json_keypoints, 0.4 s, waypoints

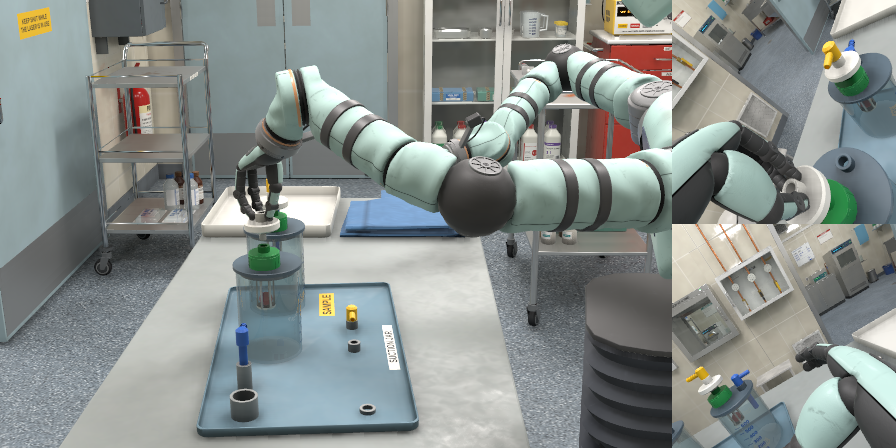R 522 -123 203, 34 91 -24, 94 -35 0, 81, tips 13 -28 91, 18 107 92, 3 108 93. L 654 234 236, -1 0 -100, -91 42 1, 10, tips 13 -25 104, 18 -48 106, 3 -49 106. Base. Camera 222 1432 620, 25 -92 -30, -97 -25 -2
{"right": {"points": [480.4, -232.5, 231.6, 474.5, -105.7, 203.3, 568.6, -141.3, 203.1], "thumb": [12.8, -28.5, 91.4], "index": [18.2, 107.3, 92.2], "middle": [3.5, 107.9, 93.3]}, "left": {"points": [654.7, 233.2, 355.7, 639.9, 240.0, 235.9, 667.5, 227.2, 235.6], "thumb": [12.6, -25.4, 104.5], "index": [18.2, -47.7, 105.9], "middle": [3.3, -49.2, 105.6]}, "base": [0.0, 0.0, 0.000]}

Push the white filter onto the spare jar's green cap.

{"right": {"points": [480.3, -233.1, 231.6, 474.4, -106.2, 203.3, 568.5, -141.8, 203.0], "thumb": [12.6, -28.0, 92.0], "middle": [3.5, 107.9, 93.2]}, "left": {"points": [646.4, 231.7, 328.2, 642.4, 235.1, 207.9, 660.5, 226.7, 208.7], "thumb": [14.8, -51.3, 94.1], "index": [16.5, -30.8, 98.4], "middle": [4.2, -39.6, 101.1]}, "base": [0.0, -0.1, 0.000]}
